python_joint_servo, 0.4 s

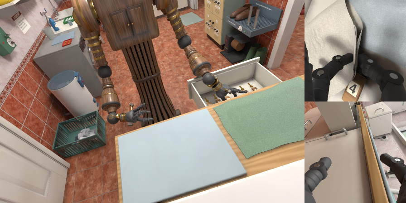R joints 5 6 63 98 -77 -100, 505 -66 151, 27 96 -5, 21 -1 98, 78, tips 0 -49 145, 23 103 129, 0 48 147, -23 103 129. L joints 0 15 77 -27 -53 117, 523 483 47, 42 56 -72, 31 -83 -46, 2, tips 0 10 145, 23 -84 143, 0 -9 148, -23 -79 145. Torso joints 825. Camera 1169 -10 934, -70 -1 -71, 22 95 -23
right.servo_j([0.095, 0.098, 1.104, 1.712, -1.340, -1.737])
right.gripper.move(0.078)
right.move_thumb(0.000, -0.049, 0.145)
right.move_index(0.023, 0.103, 0.129)
right.move_middle(0.000, 0.048, 0.147)
right.move_ring(-0.023, 0.103, 0.129)
left.servo_j([-0.002, 0.253, 1.341, -0.463, -0.931, 2.034])
left.gripper.move(0.002)
left.move_thumb(0.000, 0.010, 0.145)
left.move_index(0.023, -0.084, 0.143)
left.move_middle(0.000, -0.009, 0.148)
left.move_ring(-0.023, -0.079, 0.145)
torso.move(0.825)

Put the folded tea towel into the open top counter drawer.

right.gripper.move(0.079)
right.move_thumb(0.000, -0.048, 0.145)
right.move_index(0.023, 0.102, 0.130)
left.servo_j([-0.001, 0.244, 1.333, -0.479, -0.924, 2.044])
left.gripper.move(0.000)
left.move_thumb(0.000, -0.004, 0.138)
left.move_index(0.023, -0.090, 0.139)
left.move_middle(0.000, 0.016, 0.135)
left.move_ring(-0.023, -0.081, 0.144)
